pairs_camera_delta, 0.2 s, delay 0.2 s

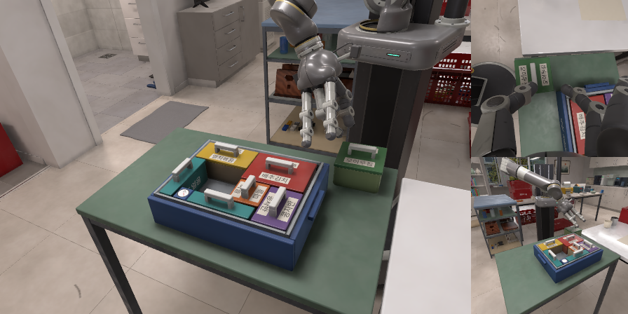R 249 -78 755, 44 89 13, -60 40 -69, 45, tips 0 -35 176, 30 123 158, 0 33 178, -30 122 159. Camera 1287, -9 -82 -56

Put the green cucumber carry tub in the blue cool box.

position x=+52 y=+18 z=+19 rotation rx=-0.8 ry=-8.4 rz=-5.9 thumb thumb_x=+0 thumb_y=+0 thumb_z=+0 index index_x=+0 index_y=+1 index_z=-1 middle middle_x=+0 middle_y=-1 middle_z=+0 ring ring_x=+0 ring_y=+3 ring_z=-2
